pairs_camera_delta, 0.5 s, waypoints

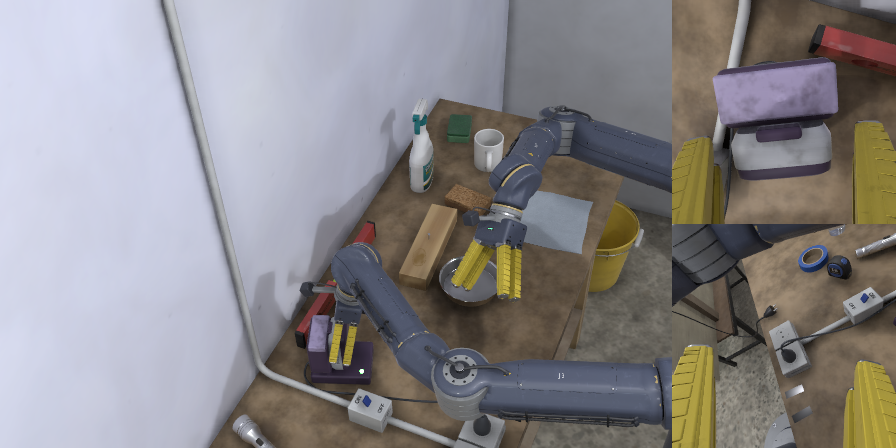R 291 139 1689, -28 96 -6, -51 -10 85, 110. L 14 249 1879, -12 70 71, 10 -70 70, 110. Camera 2478, -9 -71 -70

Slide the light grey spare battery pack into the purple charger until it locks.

R: position x=+0 y=+0 z=+0 | L: position x=+0 y=-22 z=-22 grip=+1
